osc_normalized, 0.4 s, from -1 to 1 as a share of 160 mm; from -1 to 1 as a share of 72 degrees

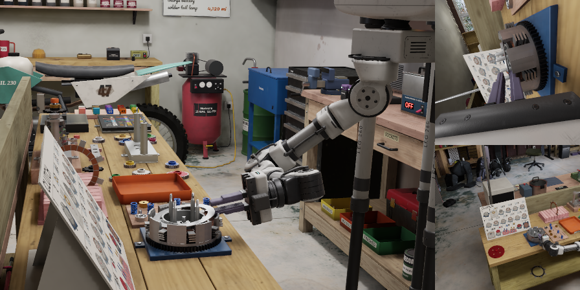R 756 127 81, 96 -20 -18, -17 4 -98, 11. Base. Camera 1329 1306 511, -43 -88 -22, -90 43 2

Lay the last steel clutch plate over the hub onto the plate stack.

[-0.014, 0.003, 0.005, 0.000, 0.000, 0.000, 0.87, 0.000, 0.000, 0.000]
